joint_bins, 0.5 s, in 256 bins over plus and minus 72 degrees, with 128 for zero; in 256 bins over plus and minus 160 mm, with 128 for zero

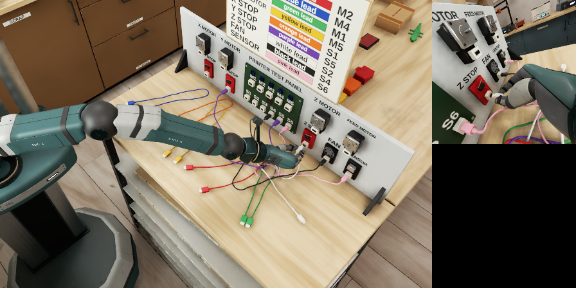R joints -50 71 48 -4 76, 593 697 55, -2 88 -47, 100 -1 -8, 0, tips 15 36 125, 16 57 126, 7 45 63. Torso joints 610. Base. Camera 941 16 1009, -45 43 -78, 70 72 -1

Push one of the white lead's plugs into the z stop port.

128 130 125 130 128 0 128 128 128 128 128 128 128 128 128 128 128 128 128
